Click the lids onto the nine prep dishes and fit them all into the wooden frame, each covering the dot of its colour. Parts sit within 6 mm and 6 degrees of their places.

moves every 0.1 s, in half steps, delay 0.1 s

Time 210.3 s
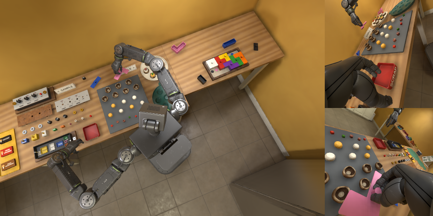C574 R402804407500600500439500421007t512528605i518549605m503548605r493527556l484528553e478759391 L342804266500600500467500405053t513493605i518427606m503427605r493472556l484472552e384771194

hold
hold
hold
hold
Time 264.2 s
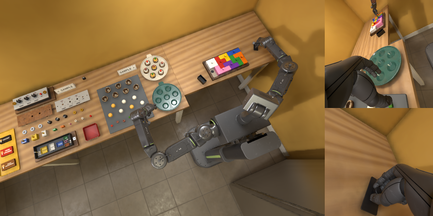C574 R683837479500600500530500595010t513528605i518552606m503551606r493527556l484528553e690773385 L465805327500600500438500422053t513493605i518427606m503427605r493472556l484472552e480771245

Rt500502499i499496499m500498499
Rt500504498i499495498m500497499
Rt500505498i499494498
Rt500506498i500494498m500497499
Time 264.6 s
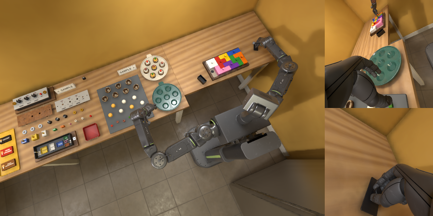C574 R683837479500600500530500595008t513528605i517549605m503549605r493527556l484528553e690773385 L465805327500600500438500422053t513493605i518427606m503427605r493472556l484472552e480771245

Rt500508498i500494498
Rt500510498
hold
hold
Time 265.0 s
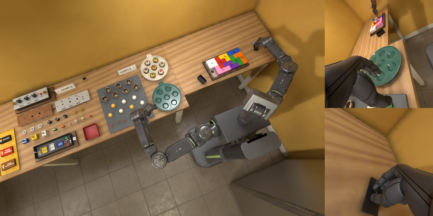C574 R683837479500600500530500595007t512529605i518548605m503549605r493527556l484528553e690773385 L465805327500600500438500422053t513493605i518427606m503427605r493472556l484472552e480771245

R500480498
R497456495
R486420488500496500500
R468396478500494500500e525458482 Le498500501
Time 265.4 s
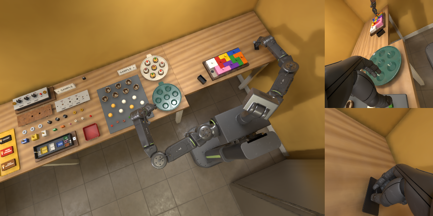C574 R683833479500600500530500595007t512529605i518548605m503549605r493527556l484528553e691772385 L465805327500600500438500422053t513493605i518427606m503427605r493472556l484472552e480771245

R442390461500488500500
R418404447500484500500
R398438431500480500500
R385468424500478500500
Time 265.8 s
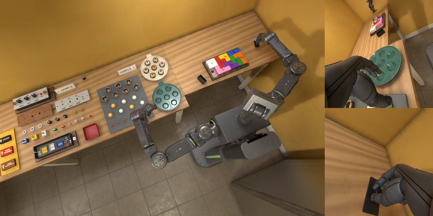C574 R672815473500600501524499597007t512529605i518548605m503549605r493527556l484528553e696766380 L465805327500600500438500422053t513493605i518427606m503427605r493472556l484472552e480771245

R376490420500476498500
R374498417500476500500
R372500417500474500500e492492506
R372500417498474500500
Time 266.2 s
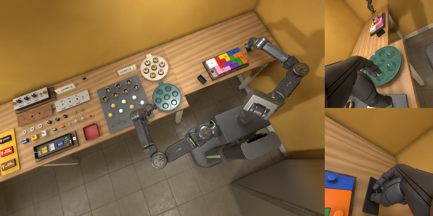C574 R651813459501600502510498599007t512529605i518548605m503549605r493527556l484528553e699765378 L465805327500600500438500422053t513493605i518427606m503427605r493472556l484472552e480771245

R372500417498474500500
R373502415498476500500
R373502415500476502500
R373500415500474500500e452488537
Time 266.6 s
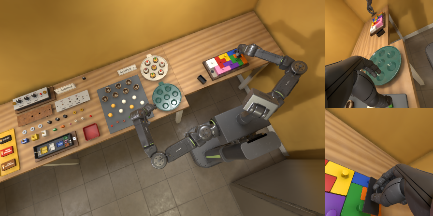C574 R630813445502600502496498600007t512529605i518548605m503549605r493527556l484528553e696764380 L465805327500600500438500422053t513493605i518427606m503427605r493472556l484472552e480771245

R374500417500474500500e447486540
R374500417500474500500e436484544
R374500417500476502500e423472545
R374500417500476502500e409452543
